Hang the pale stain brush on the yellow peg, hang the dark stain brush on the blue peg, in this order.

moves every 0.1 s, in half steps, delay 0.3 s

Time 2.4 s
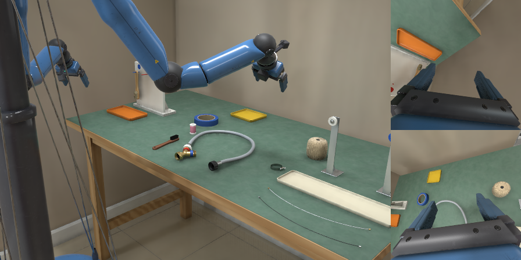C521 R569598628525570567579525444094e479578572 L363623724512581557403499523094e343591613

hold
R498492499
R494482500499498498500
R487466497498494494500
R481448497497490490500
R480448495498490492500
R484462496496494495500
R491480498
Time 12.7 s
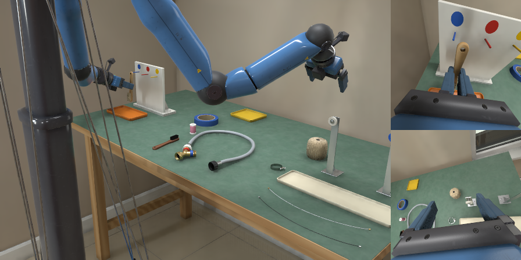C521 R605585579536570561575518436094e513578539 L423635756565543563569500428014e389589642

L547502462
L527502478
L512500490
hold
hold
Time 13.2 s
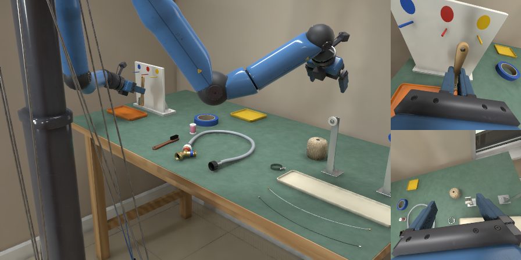C521 R606585578536570561575518436094e513578539 L437636743565542563569500428014e392592629

hold
hold
hold
L503500497
L507498496501500498500
L516494489
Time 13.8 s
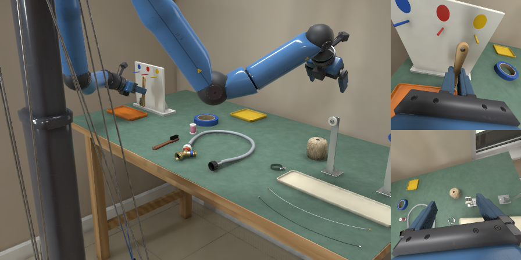C521 R606585579536570561575518436094e512578539 L438636742565542563569500428014e392592628

L521494486503502497500
L524494489
L525496493503500497500
L521498502
L515500508
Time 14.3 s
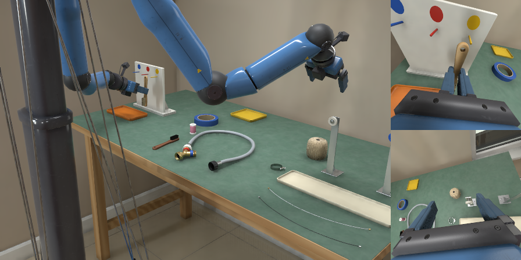C521 R605585579536570561575518436094e513578539 L441636740567540563569500427014e392592626

L512500513
L512500513
L514500513501500498500
L516502512503500497500
L516502514505500495500
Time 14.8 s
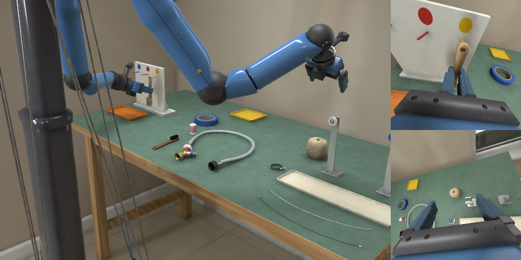C521 R605585579536570561575518436094e513578539 L446635742567538564569500428014e393592629

L515500517505500495500
L510500512505500496500
L506500507503500497500
hold
hold
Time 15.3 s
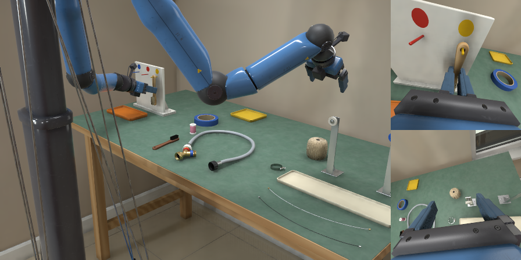C521 R606585579536570561575518436094e512578539 L451636746568533565569500428014e394591634

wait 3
L500500500500500500526
hold
L500500500
hold
hold
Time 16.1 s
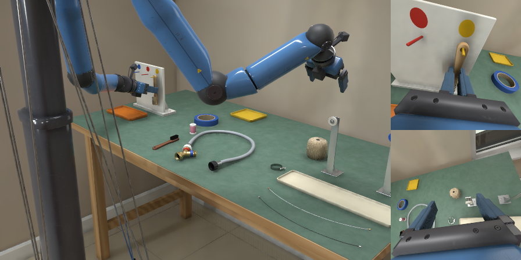C521 R605585579536570561575518436094e513578539 L451636746569532565569500428014e394591634

hold
hold
hold
L495498495
L489494491
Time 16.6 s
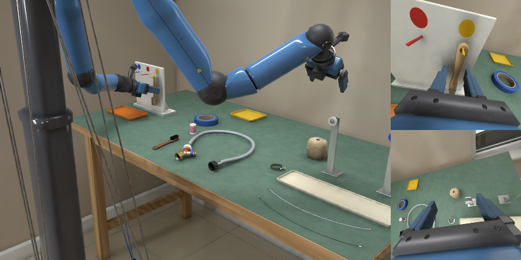C521 R605585579536570561575518436094e513578539 L451636746569532565569500428040e394591634

L483490482
L474486474502502501520
L465484456511508516500
L467480441521514530500
L482484434527522538500
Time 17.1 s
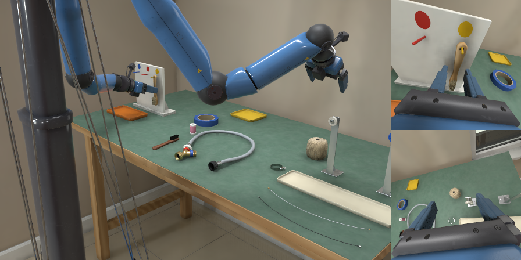C521 R606585579536570561575518436094e513578539 L447634742569532565569501427040e393592629

L499490436529530544500
L513496442527534546500
L521500448526534547500
L523504450525536545500
L525504449523538544500
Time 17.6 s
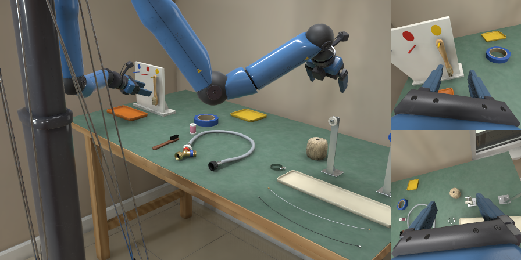C521 R605585578536570561575518436094e512578539 L444631725569543558543541419060e390592614

L525504447523540544500
L523506442523540544500
L523510435522540542500
L522510430521542540500
L520512422520544540500
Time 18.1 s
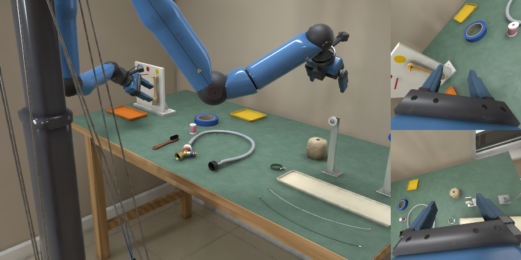C521 R605585579536570561575518436094e513578539 L451632711565561545490567426060e388592608

L517512419519546538500
L516514415518548536500
L515514411518548536500
L513516411518550534500
L511518412517550533500
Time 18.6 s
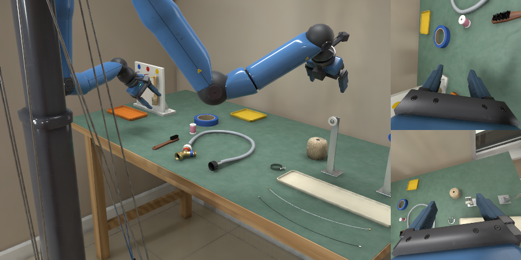C521 R605585579536570561575518436094e513578539 L456636689556576533438565456060e381591602

L512520416517552533500
L513520420517552531500
L514522423516552529500
L513526428516552529500
L517530435519552530500
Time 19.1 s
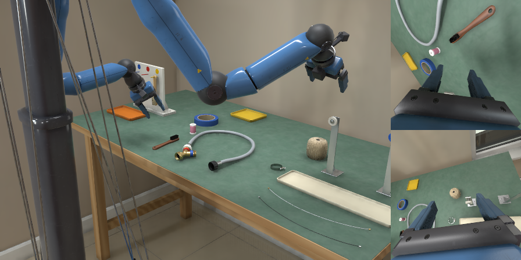C521 R605585578536570561575518436094e512578539 L460641665542587524410543505060e371589602

L518534445519550530500
L517534458518544526500
L515534471515536525500
L512526484511524518500
L506516492507514510500
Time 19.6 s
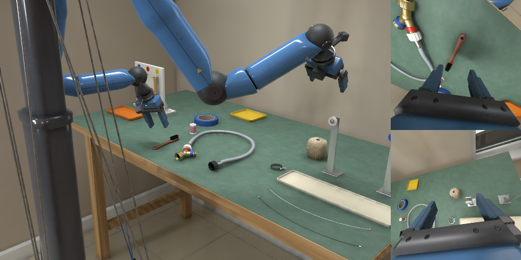C521 R605585579536570561575518436094e513578539 L464649649528593524416512552060e371590611

L503506497
hold
hold
hold
hold
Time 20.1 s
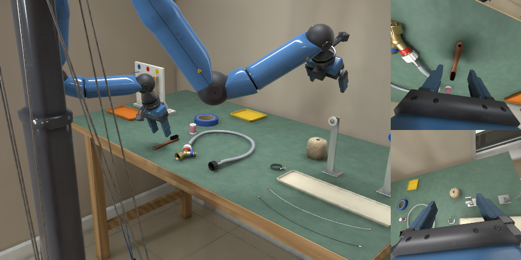C521 R605585579536570561575518436094e513578539 L466653646522594527422500563060e375591614

L506506507501500502484
L512514513
L518524520
L518536520
L512538513
L505532505
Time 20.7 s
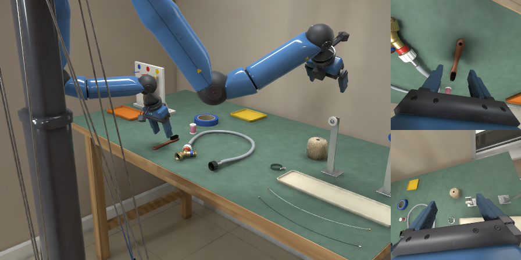C521 R605585578536570561575518436094e512578539 L468657649521594527422499563046e379592614

L501522502
L500512500
L500506500
hold
hold
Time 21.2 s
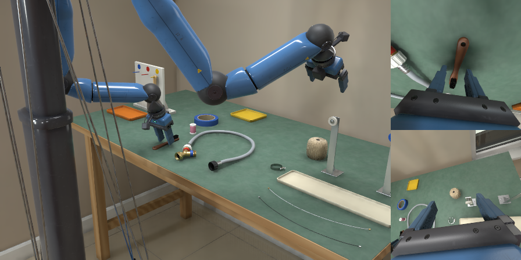C521 R605585579536570561575518436094e513578539 L470664651521594527422499563044e382592615

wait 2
L498504501
L496506501498498501460
L498504501498498501460
L500502500500498500460
hold
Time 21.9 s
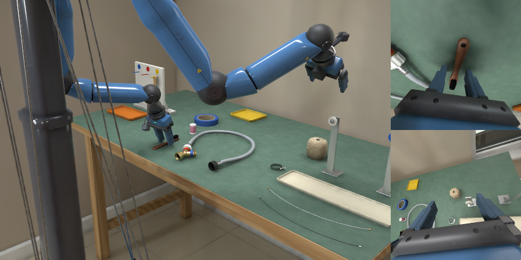C521 R605585579536570561575518436094e513578539 L470665651521594527422500563044e383592615

hold
L500500500500500500472
hold
hold
hold
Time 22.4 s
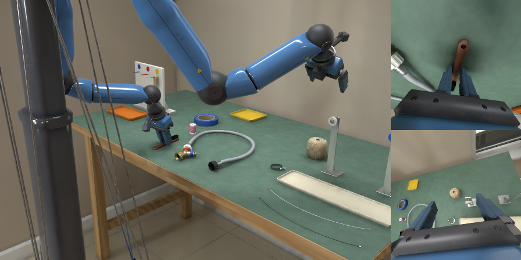C521 R605585579536570561575518436094e513578539 L470666651521594527421500562014e383592615

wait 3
L500494500
L500486500499500498500
L501472502496494493500
L496458507490486488500
L482448526483474482500
L467446546477462475500
